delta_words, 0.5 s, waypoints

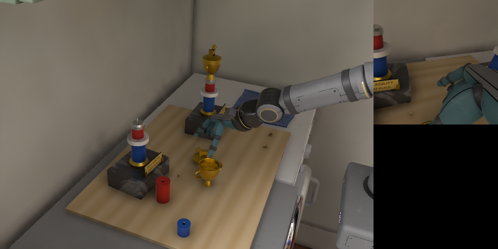R 63 559 838, -53 83 -20, -34 0 94, 60, tips 13 -10 103, 13 88 104, 5 37 62. Base. Camera 702, 2 52 86, 100 -4 0

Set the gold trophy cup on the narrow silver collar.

R right 23 down 39 near 5 cw 3 close 1t500500500i500501500m500500500 B500500500
